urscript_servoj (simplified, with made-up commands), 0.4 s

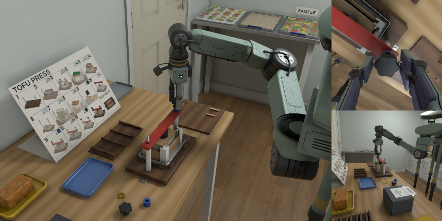R joints 74 108 -70 101 -68 105 -4, 657 -160 178, 0 0 -100, 60 -80 0, 47. Torso joints 600. Base. Camera 235 795 802, 37 -76 -54, -89 -45 1
servoj([1.2995, 1.8769, -1.2263, 1.7660, -1.1930, 1.8321, -0.0710])
rq_move(155)
set_torso([0.600])
set_base([0.000, 0.000, 0.0000])

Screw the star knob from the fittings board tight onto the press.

servoj([1.3004, 1.8797, -1.2279, 1.7640, -1.1909, 1.8295, -0.9656])
set_base([0.000, 0.000, 0.0002])
